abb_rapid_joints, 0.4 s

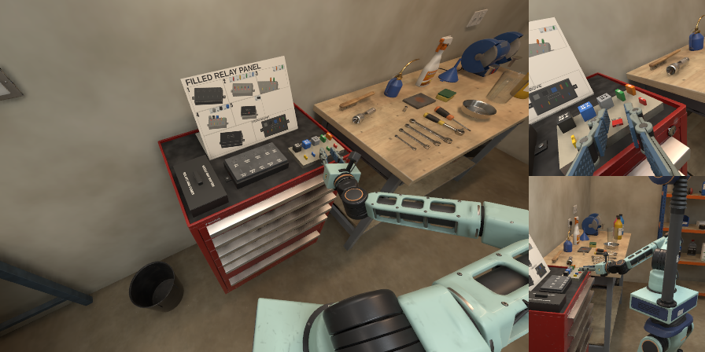R joints 71 81 61 133 -16 -53 114, 614 -38 53, 96 12 -25, 12 -99 0, 28. Torso joints 436. Camera -3 142 609, 65 6 -76, 9 -100 0
MoveAbsJ [71.2,81.2,60.9,132.8,-16.3,-53.1,113.5], vmax, fine, tool0;
g_MoveTo 27.8;
Set_torso [435.7];

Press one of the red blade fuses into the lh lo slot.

MoveAbsJ [74.3,91.5,56.0,131.0,-35.9,-56.8,115.8], vmax, fine, tool0;
